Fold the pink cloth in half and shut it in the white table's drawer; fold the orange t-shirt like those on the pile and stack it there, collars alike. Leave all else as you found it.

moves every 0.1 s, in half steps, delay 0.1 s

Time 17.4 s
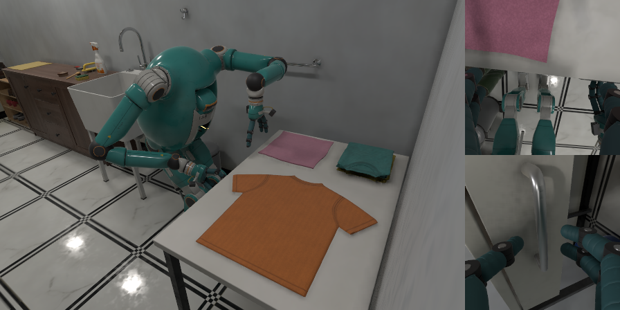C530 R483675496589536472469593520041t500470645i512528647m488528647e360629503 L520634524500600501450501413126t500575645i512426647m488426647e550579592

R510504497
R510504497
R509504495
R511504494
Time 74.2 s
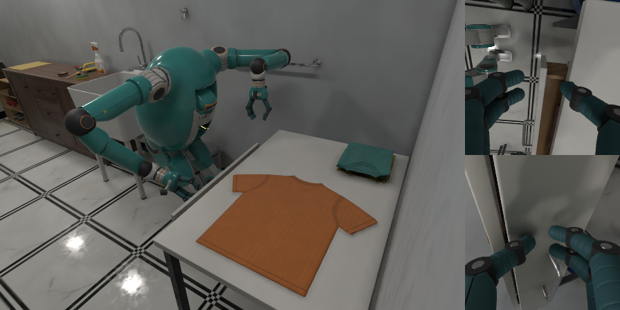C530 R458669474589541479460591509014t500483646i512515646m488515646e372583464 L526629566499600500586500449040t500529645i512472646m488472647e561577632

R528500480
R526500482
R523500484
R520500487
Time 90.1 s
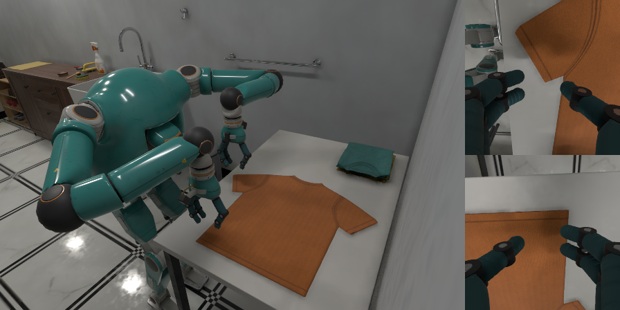C530 R478628393500600500417500555040t500471646i512528646m488528646e415584357 L497629464499600500584500445040t500529645i512472646m488472647e535577528

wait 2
R498504501t500505500i500496500m500496500 L501504502t500496500i500505500m500505500
R499510503t500509498i500494499m500494499 L503510505t500492498i500506499m500506499
R498518504t500503500i500498500m500497500 L506518510t500498500i500502500m500503500
R497522507t500508498i500494499m500494499 L508524514t500492498i500506498m500506498
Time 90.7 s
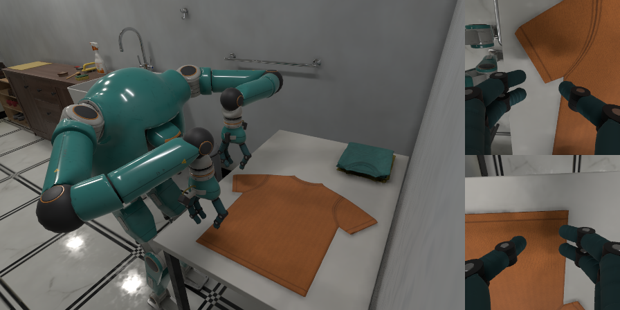C530 R478629393500600500417500555034t500475645i512525646m488525646e415585357 L497630464499600500584500445033t500526645i512475646m488475647e535578528

R495526508t500517494i500487496m500487496 L509526515t500483494i500513496m500514496
R495528508t500498501i500500501m500500501 L509528515t500497500i500503500m500503500
R494528506 L508528514t500506503i500496502m500496502
R495528508 L509528515t500511504
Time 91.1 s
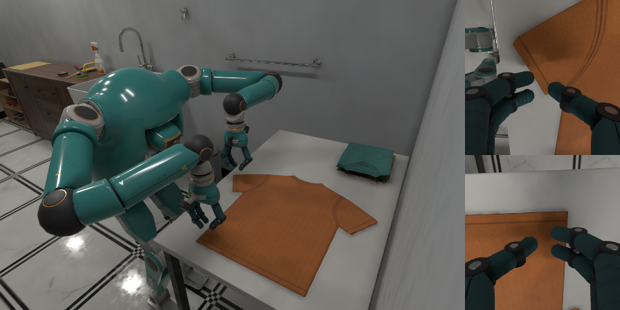C530 R477635394500600500417500555013t500487642i512516644m488516644e414588357 L499635467499600500584500445012t500513641i512484644m488485644e535580533

R495528508t500495501 L509528515
R495526508 L508528516
R495526508 L509528515m500499500
R495526508 L509526515502500499500
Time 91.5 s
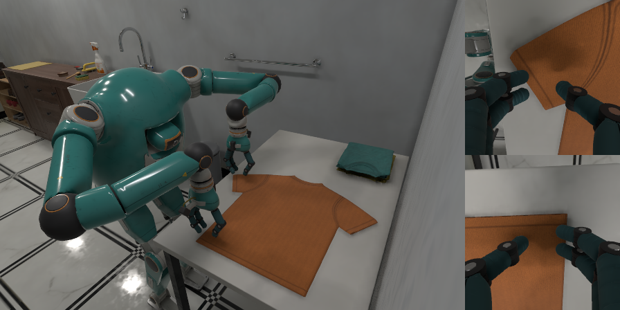C530 R476640396500600500417500555031t500475646i512523647m488523647e413591357 L501641470499600500584500445030t500524645i512477647m488477647e535583537

R498520504 L506518510
R499512503 L503512505
R498506501 L502506503
hold
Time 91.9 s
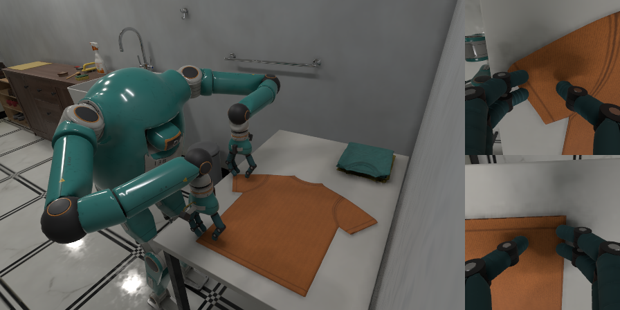C530 R476645397500600500417500555031t500475646i512523647m488523647e413593358 L502645473500600500583501445030t500524645i512476647m488477647e534585540

L500500500
hold
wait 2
R500502500 L500504500
R502510499 L499510503
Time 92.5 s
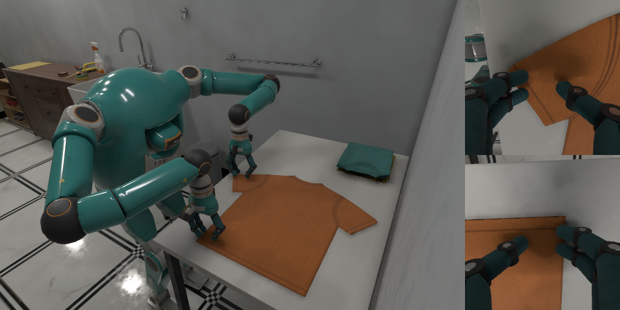C530 R476645397500600500417500555031t500475646i512523647m488523647e413593358 L502646473500600500584500445030t500524645i512476647m488477647e534585540

R502516499500498500500 L498516504
R500518500 L498518504499500498500
R500516500 L498516501
R500512500 L500510500
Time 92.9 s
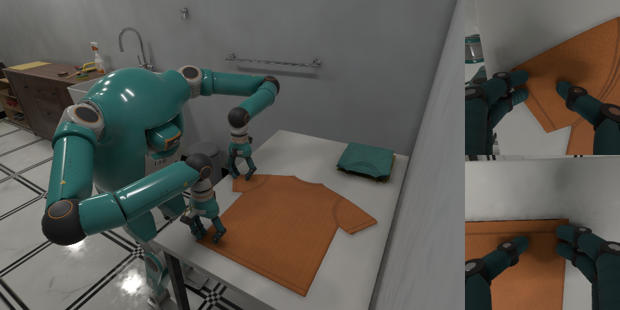C530 R476648397500600500416500555031t500475646i512523647m488523647e412594358 L502649474500600500584500445030t500524645i512476647m488477647e534587541

R500508500 L500508500
R500508500498500501500
Rm500501500 L502506499
L502504499
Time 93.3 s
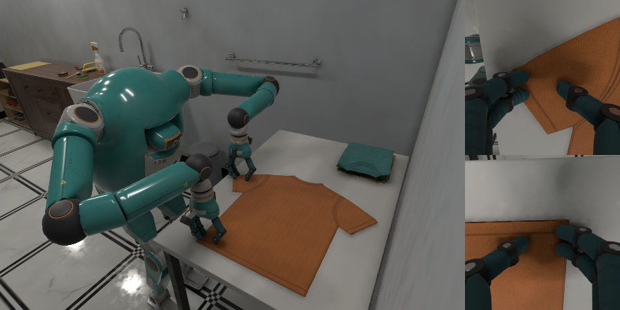C530 R476649397500600500416500555031t500475645i512523647m488523647e413595358 L502649474500600500583500445030t500525645i512477646m488477646e534587541

Lm500499501
R500506500 Li500499501
hold
Lm500498501
hold
R500504500
hold
Ri500501500 Lt500501501
Li500498501
hold
Rt500499501
Rt500504500i500495500m500496500 Lt500494500i500505500m500505500
R502506499m500495500 L503504498
R503506498t500505500 L505504497t500494500m500505500
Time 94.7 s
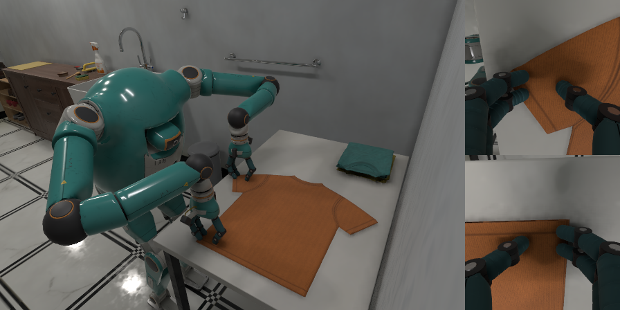C530 R476649397500600499416500555028t500477645i512522647m488522647e413595358 L502649474500600500583500445027t500522646i512478647m488478647e534587541

R505506497t500505500i500495500m500495500 L507506496t500494499i500505500m500505500
R505506497t500505500i500495500m500496500 L507504496t500494499i500505500m500505500
R503506498t500505500i500495500m500496500 L505504497t500494499
R502506496t500504500i500495500m500496500 L505504497t500495500i500504500m500504500
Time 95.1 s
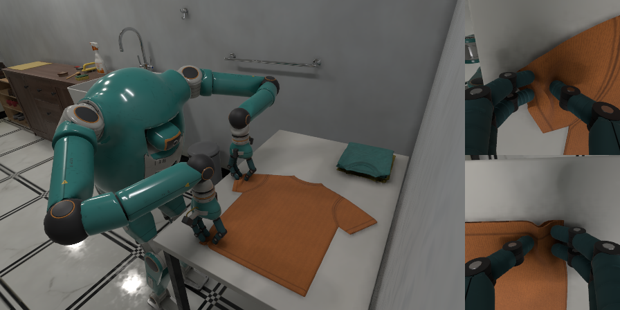C530 R477649396500600499416501555018t500482645i512516646m488517646e413595358 L503649473500600500584500445014t500516645i512484646m488484646e534587541

R502506496t500504500i500495500m500496500 L505504497t500496500i500504500m500504500
R505506497t500504500i500495500m500496500 L507504496t500496500i500504500m500504500
R505506497t500504500i500495500m500496500 L507506496t500495500i500504500m500504500
Rt500504500i500495500m500496500 L505504497i500504500m500504500
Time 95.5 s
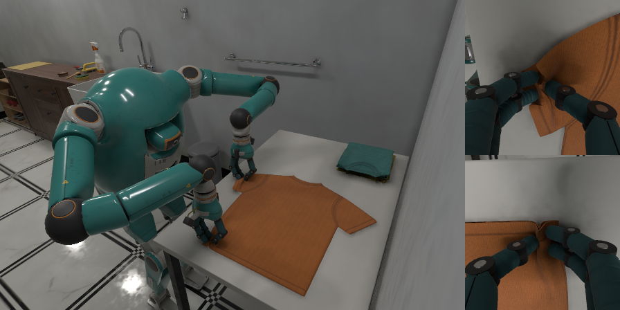C530 R478649395500600499416501555008t500487645i512511646m488513646e414595359 L504649472500600500583500445005t500511645i512488646m488489646e534587540

R502506499i500495500m500496500 Lt500496501
Rt500504500i500495500m500496500 L502506499t500495500i500504501m500504501
Ri500495500m500496500 Lt500495500
Rt500504500i500495500m500495500 Lt500499499i500504500m500504500
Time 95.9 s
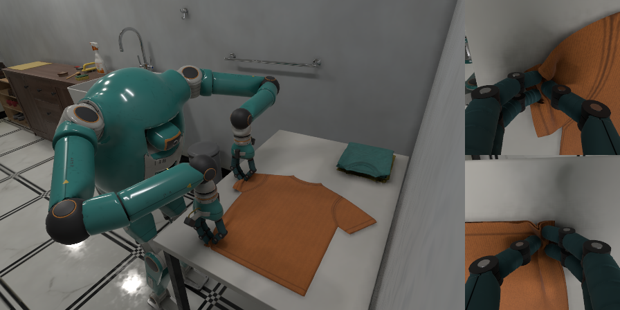C530 R479649395500600499416501555002t500490645i512507647m488510647e414595359 L504649472501600500583499445000t500507646i512491647m488492647e534587540

Rt500499500i500494500m500495500 L500506500i500505500m500506500
Ri500499499m500494500 Lt500499499i500506500
Rm500494500 L502504499m500506500
Rm500494500 Li500501499m500502499
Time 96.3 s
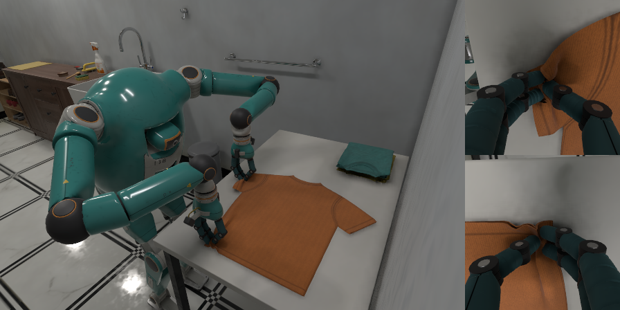C530 R478648395500600499416500555000t500489646i512505647m488506647e414595359 L504649472500600500583499445000t500509646i512495647m488495647e534587540

Rt500512495i500489496m500492496 Lt500485493i500510495m500511495
Rt500524487i500479490m500483490 Lt500473485i500519489m500520489
Rt500533479i500472484m500476484 Lt500465476i500527484m500527483
hold
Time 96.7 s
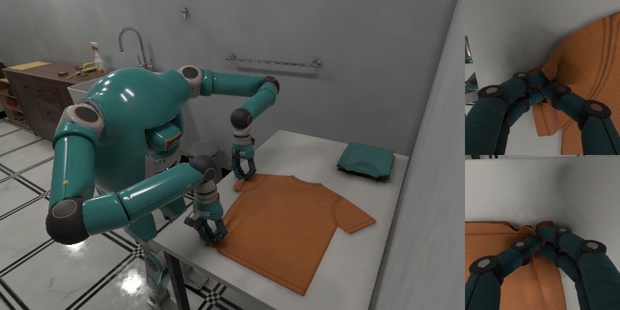C530 R479649395500600500416500555000t500490645i512503646m488503646e414595359 L504649472501600500583499445000t500507646i512496646m488496647e534587540

hold
R499504498 L501500502m500526484
R499500498 L503496501
R501496497 L507488496
R502490496 L510478494
R507486496 L514472492
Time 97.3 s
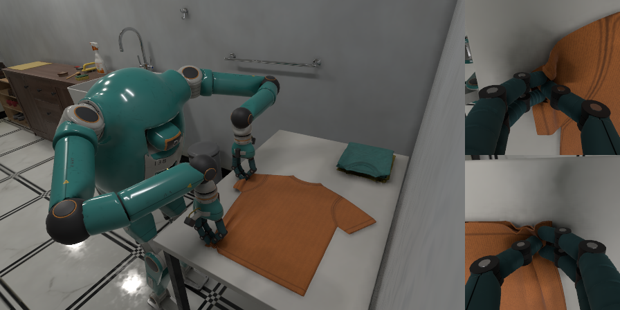C530 R479648395500600500416500555000t500491645i512503646m488502646e414594359 L505648472500600500584499445000t500506645i512497646m488497646e534586540

R509484495 L517470490
R509484495 L519470486
R510484494501502502500 L520470487501500502500
R510484494 L522472486
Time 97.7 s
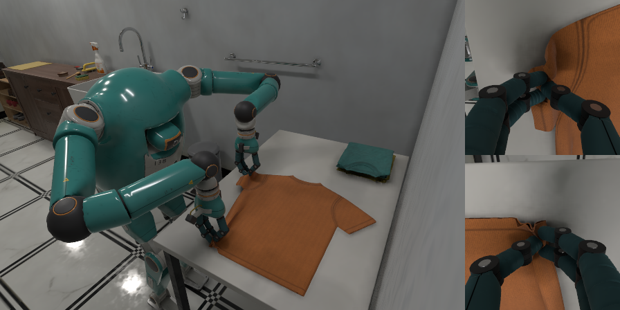C530 R480645394500600500416500555000t500491645i512503646m488502645e415593359 L509642469500600500584500445000t500506645i512497646m488497646e535583539

R510486494 L525474483
R511486491 L528478481
R513486490 L530478479
R514486492 L533478477
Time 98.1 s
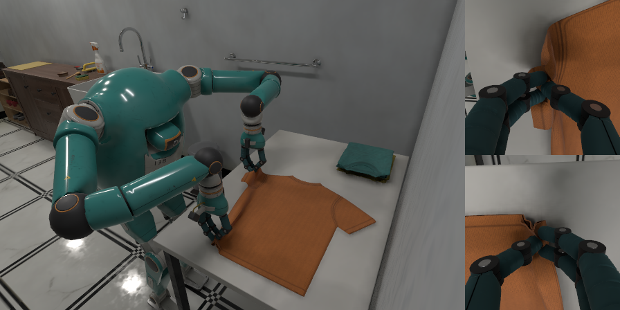C530 R482642392499600500417499555000t500491645i512503646m488502645e417591359 L514636466500600500583500445000t500506645i512497646m488497646e535580537

R514488492 L535480476
R515488491 L538482474
R514488489 L540484473
R514490492 L535486476
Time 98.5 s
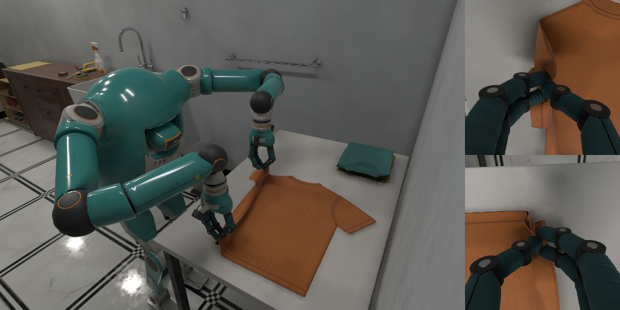C530 R486639390499600500417499555000t500491645i512503646m488502645e419590359 L521632461499600500583501445000t500506645i512497646m488497646e535578534

R510494494 L525492483
L514496492499500498500
hold
R500500500
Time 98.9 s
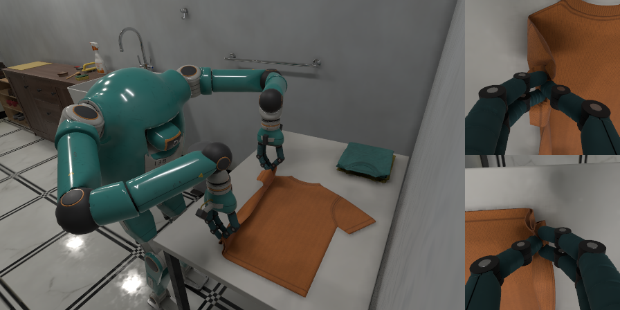C530 R488637389499600500417499555000t500491645i512503646m488502645e421589360 L527629457499600500583500445000t500506645i512497646m488497646e535577531

hold
hold
R503500498501500502500 L505502497501500502500
R504500495503500505500 L513502490502500503500
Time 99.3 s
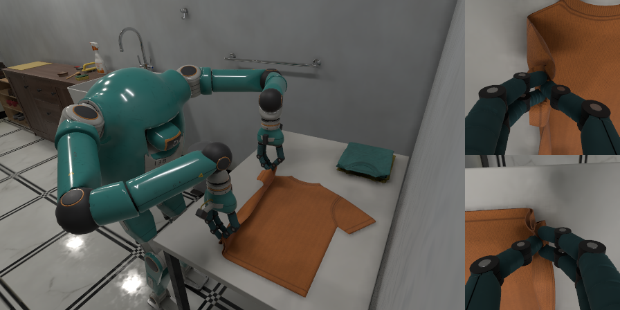C530 R488637389499600500417499555000t500491645i512503646m488502645e421589360 L527629457500600500583500445000t500506645i512497646m488497646e535577531

R509502492505500509500 L523502484504500507500
R514502492509500511500 L531504478507500507500
R514504492510500513500 L535506476507500507500
R512504493509500515500 L533508477505500509500
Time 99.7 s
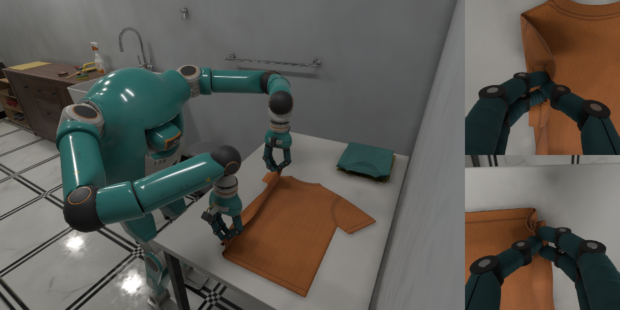C530 R490637388493600505417491555000t500491644i512503646m488502645e424589361 L532630454495600504583506445000t500506645i512497646m488497646e535578527

R510504494509498515500 L530510479505500509500t500468477
R510506494508498514500e525490510 L529512482507500507500
R507508496508500514500e522486510 L526512482507500507500
R504506495508500514500e522488510 L525512483504500507500
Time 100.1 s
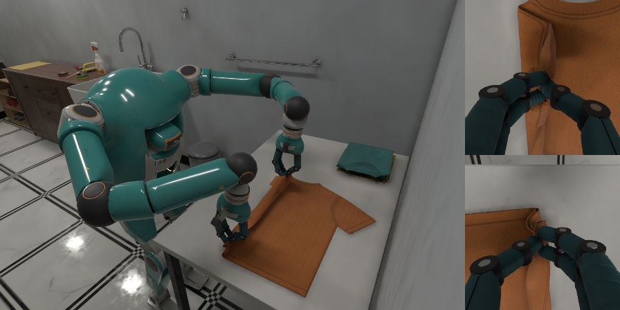C530 R492638386482598512418478554000t500491644i512503646m488502645e429588364 L539632450488599508583515445000t500506645i512497646m488497646e534579519

R503506498508500514500 L524514485504500507500
R502508499507500512500m500478486e519494512 L520518487507500507500
R502510499509500511500e518490510 L519518486507500507500
R502512499507500512500e520492514 L518522487505500509500
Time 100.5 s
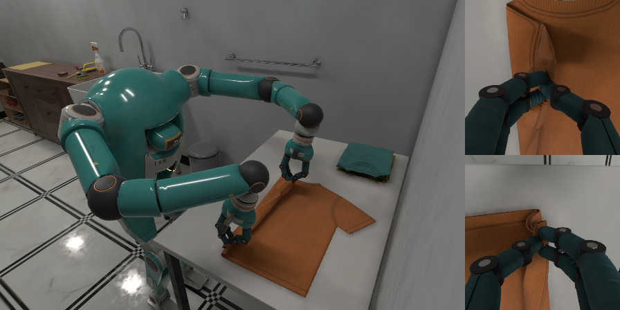C530 R492640386473594518421467552000t500491644i512503646m488502645e434587366 L544635446482598512581522446000t500506645i512497646m488497646e533580512

R500516500508500514500e523500514 L517528490505500509500
R502514499507500512500e521498515 L517526490507500507500
R500518500507500512500e522502517 L515532491507500507500
R502516499507500512500e523502519 L514530489504500507500
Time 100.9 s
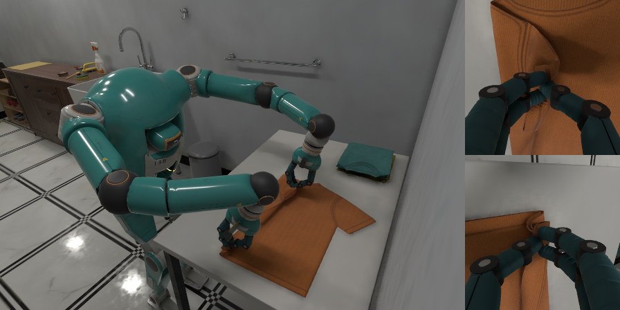C530 R492643386464590524425457550000t500491644i512503646m488502645e439586369 L547641444475595517580530447000t500506645i512497646m488497646e529582503

R500514500506500510500e519506516 L509526495503500505500
R500508500504500507500e511504510 L505516497504500502500
hold
hold
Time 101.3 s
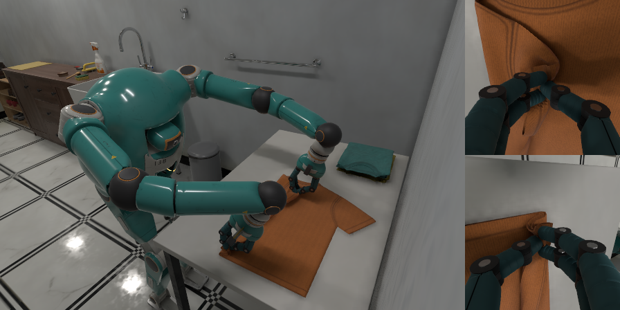C530 R492645386458587528428450548000t500491644i512503646m488502645e443586373 L549645443471594519578534448000t500506645i512497646m488497646e526584495

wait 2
R500502500i500475485 Lt500468478i500525485m500525485
Rt500520487i500485491m500488492 Lt500479486i500515491m500515491
Rt500497498i500508499m500510500 Lt500503497i500492499m500492499
Rt500479501i500524500m500525501 Lt500524500i500476500m500476500
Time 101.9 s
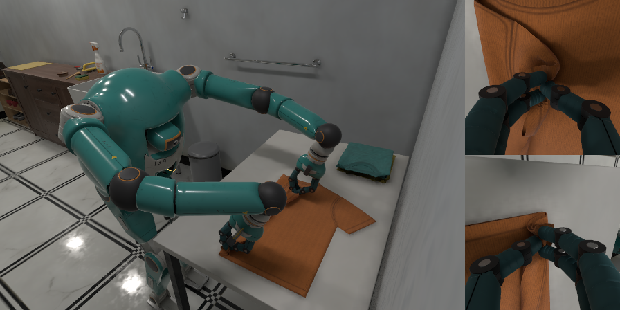C530 R492645386458587527428450548000t500491644i512504646m488504645e443587373 L549645443472594519579534448000t500507645i512496645m488496646e526584495

Rt500474502i500527501m500529502 Lt500528501i500472501m500473501
Rt500477502i500525501m500525501 Lt500525502i500474501m500474501
Rt500490500i500513500m500512500 Lt500511500i500487500m500487500
Rt500493501i500505500m500504500 Lt500503500i500496500m500495500
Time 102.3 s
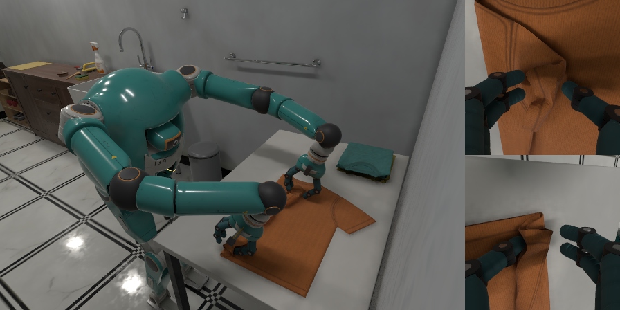C530 R492645386458587527428450548043t500471645i512530647m488530647e443586373 L549645443472594519579534448045t500533646i512470646m488470647e526584495

hold
Rt500494501 Lt500499500
Rt500493501
hold
Rt500493501
Rt500493501
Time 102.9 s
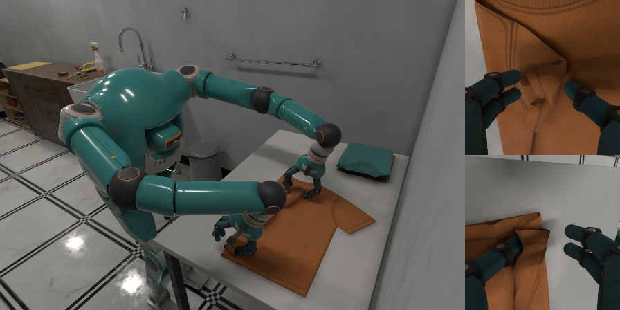C530 R492645386459587527427450548047t500469645i512533647m488532647e443586373 L549645443472594519579534448048t500533645i512468646m488468647e526584495

Rt500492502
hold
L501502497
Rt500492501
L502500499
Rt500491501
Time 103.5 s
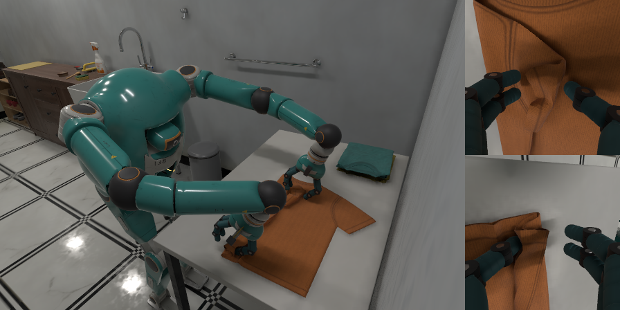C530 R492645386459587527427450548047t500468645i512533647m488532647e443586373 L549645443472594519579534448048t500533645i512468646m488468647e525584494

hold
R500506500499500498500 L499500498499500498500
R500506500497500495500t500491501 L497500499497500495500
R501504502493500488500 L496498500492500491500
R500504504489500481500 L492496502488500484500
